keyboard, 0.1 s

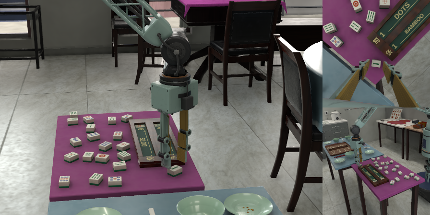R 40 679 1448, 0 100 0, 73 0 69, 55. Base. Camera 736, 0 34 94, 100 0 0

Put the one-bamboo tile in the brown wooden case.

> f5
